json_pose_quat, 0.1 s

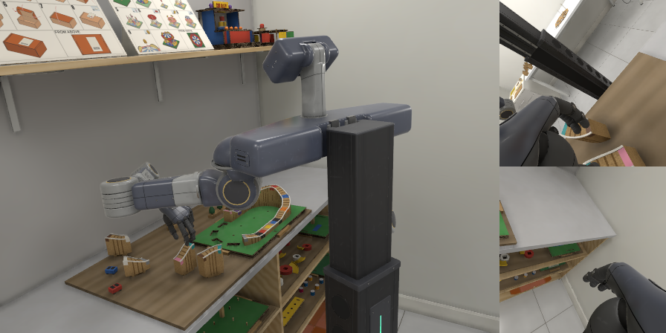R 300 -521 172, 0 0 -100, 83 -56 0, 96, tips 15 -12 123, 21 106 124, 4 106 125, -13 107 122, -28 104 102. L 421 231 151, 4 -18 -98, 97 24 -1, 48, tips 15 -15 125, 24 -78 126, 6 -78 126, -10 -40 66, -21 -39 59. Base. Camera -689 716 725, 79 -55 -28, -59 -80 -8
{"right": {"position": [0.300, -0.521, 0.172], "rotation": [0.001, 0.884, 0.467, -0.003], "gripper": 0.096, "thumb": [0.015, -0.012, 0.123], "index": [0.021, 0.106, 0.124], "middle": [0.004, 0.106, 0.125], "ring": [-0.013, 0.107, 0.122], "little": [-0.028, 0.104, 0.102]}, "left": {"position": [0.421, 0.231, 0.151], "rotation": [0.070, 0.613, 0.785, -0.061], "gripper": 0.048, "thumb": [0.015, -0.015, 0.125], "index": [0.024, -0.078, 0.126], "middle": [0.006, -0.078, 0.126], "ring": [-0.010, -0.040, 0.066], "little": [-0.021, -0.039, 0.059]}, "base": [0.000, 0.000, 0.000]}

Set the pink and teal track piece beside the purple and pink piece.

{"right": {"rotation": [0.001, 0.884, 0.467, -0.002]}, "left": {"position": [0.440, 0.223, 0.142], "rotation": [0.084, 0.615, 0.781, -0.065], "gripper": 0.047}}
